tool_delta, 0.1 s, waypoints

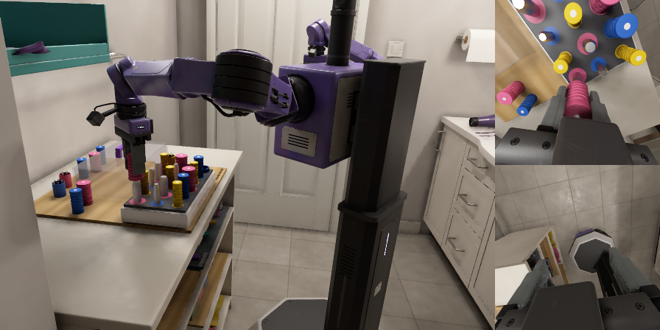R 277 203 1527, 0 100 0, 99 0 -15, 94. L -259 318 829, 0 100 0, 64 0 -77, 35. Camera 1266, 1 34 94, 100 -4 0

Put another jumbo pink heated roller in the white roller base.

R500500500500500501500 L500500513500500501492
